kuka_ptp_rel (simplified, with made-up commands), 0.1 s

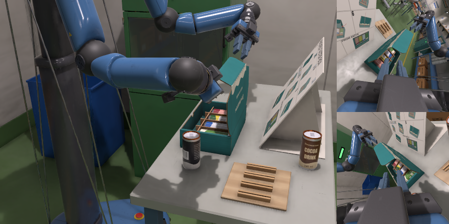R joints 22 14 87 66 -111 -44, 502 -178 1089, 5 90 -44, 70 -34 -63, 24. L joints 20 15 86 64 -111 -47, 509 171 1089, 3 -88 -47, -74 -33 58, 24. Torso joints 845. Base. Camera 725 -1092 1447, -33 85 -42, 94 35 -2

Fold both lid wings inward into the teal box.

R: PTP_REL {A1 -0.39, A2 0.25, A3 0.84, A4 -1.75, A5 -0.02, A6 -3.01}
L: PTP_REL {A1 -0.54, A2 0.24, A3 0.77, A4 -1.87, A5 -0.02, A6 -3.17}
